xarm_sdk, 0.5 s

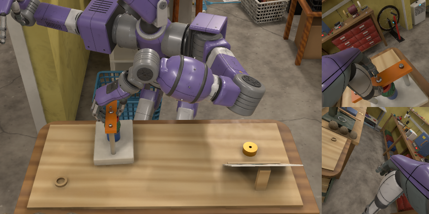R 318 -401 1153, 0 0 -100, 100 0 0, 96, tips 15 -12 123, 21 106 124, 4 106 125, -13 107 122. L 456 3 1036, -11 -5 -99, -37 93 -1, 26, tips 15 -27 124, 20 -69 125, 4 -69 125, -12 -68 122. Base. Camera 1241 433 1827, -71 -25 -66, -33 94 0
right.set_servo_cartesian([317.6, -401.0, 1153.2, -180.0, 0.0, 90.0])
right.set_gripper_position(850)
right.move_thumb(14.9, -12.0, 123.1)
right.move_index(21.1, 105.6, 124.2)
right.move_middle(3.9, 106.3, 125.3)
right.move_ring(-12.5, 106.7, 121.6)
left.set_servo_cartesian([455.6, 3.2, 1035.7, -179.7, -6.8, -158.1])
left.set_gripper_position(233)
left.move_thumb(15.1, -27.3, 123.8)
left.move_index(20.4, -68.6, 124.7)
left.move_middle(4.5, -68.8, 124.7)
left.move_ring(-12.2, -68.2, 122.1)
base.move(0.0, 0.0, 0.0)

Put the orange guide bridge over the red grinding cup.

right.set_servo_cartesian([317.5, -401.0, 1153.2, -180.0, 0.0, 90.0])
left.set_servo_cartesian([455.6, 3.2, 1038.8, -179.7, -6.9, -158.1])
left.set_gripper_position(279)
left.move_thumb(15.5, -24.7, 123.8)
left.move_index(20.5, -70.6, 124.8)
left.move_middle(4.3, -71.2, 124.7)
left.move_ring(-12.4, -70.6, 122.3)
base.move(-0.1, 0.2, 0.0)
